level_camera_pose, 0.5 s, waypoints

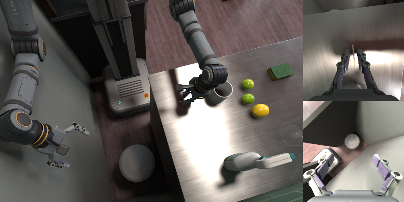R -252 664 41, 39 90 -19, -47 2 -88, 106. L 154 782 265, -25 97 -4, -18 0 98, 22. Camera 1723, 0 95 31, 100 0 0
R437666260539590481453502412106 L539696316475597496482500598022

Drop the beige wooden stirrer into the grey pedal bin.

L539699316475597495481501598022
